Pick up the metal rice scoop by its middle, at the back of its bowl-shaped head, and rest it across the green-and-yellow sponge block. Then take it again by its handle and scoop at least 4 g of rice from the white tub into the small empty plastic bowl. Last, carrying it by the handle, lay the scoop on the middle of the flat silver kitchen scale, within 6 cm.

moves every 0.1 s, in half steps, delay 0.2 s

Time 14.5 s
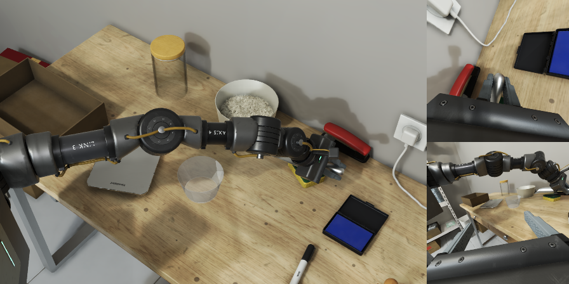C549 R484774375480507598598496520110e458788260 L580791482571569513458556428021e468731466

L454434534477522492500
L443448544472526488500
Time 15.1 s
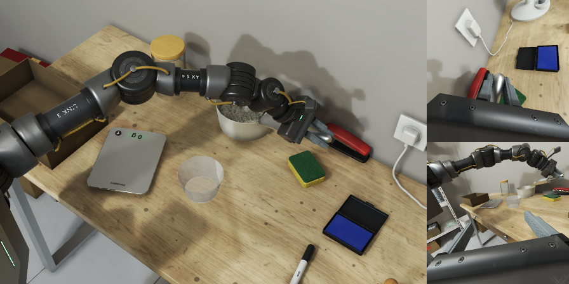C549 R484774375480507598598496520110e458788260 L569772490576563488450546427021e453719493

L438454543470528487500
L438454543470528487500
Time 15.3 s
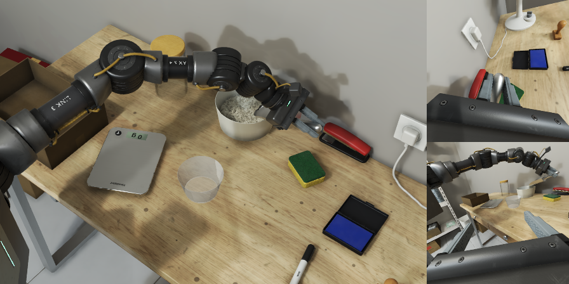C549 R484774375480507598598496520110e458788260 L564767494578558474445541428021e446720501

L442458541471526486500
L451464537469522485500
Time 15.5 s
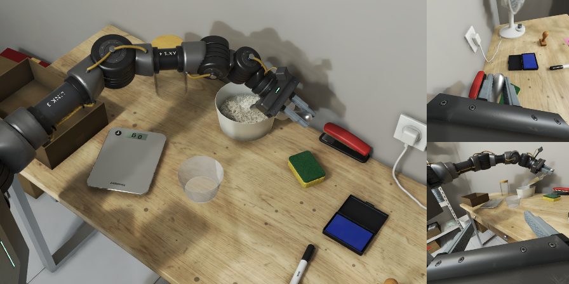C549 R484774375480507598598496520110e458788260 L558762498577551461440536429021e440721507

L462476532467516481500
L472488527467508478500
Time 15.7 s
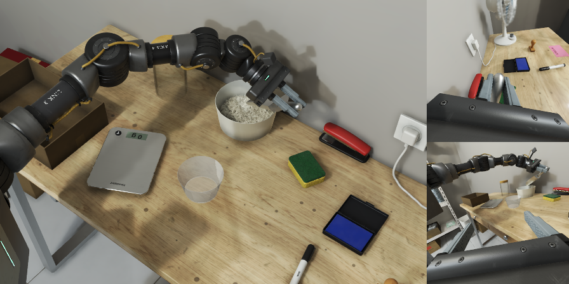C549 R484773375480507598598496520110e458788260 L552758502575543450435532431021e436724511

L480498523467502478500
L487500520472500481500
